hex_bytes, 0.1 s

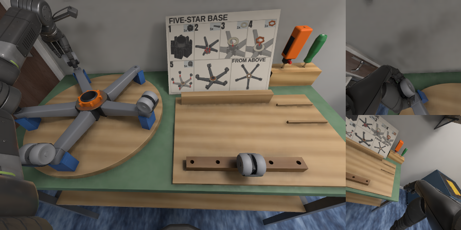R 427 179 13, 0 100 0, 37 0 93, 96, tips 15 -12 123, 21 106 124, 4 106 125, -13 107 122, -28 104 102. L -463 288 621, 1 100 0, 53 -1 -85, 47, tips 15 -15 124, 20 -77 125, 4 -77 125, -13 -77 122, -27 -73 109. Base. Head 22 39. Camera 433, -5 74 67, 100 6 0

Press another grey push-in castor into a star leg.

8008008008008008000008008008008008008008008008008008008008008008007FE802839800800800A9C800800800800800800800800800800800800800800800800800800800800
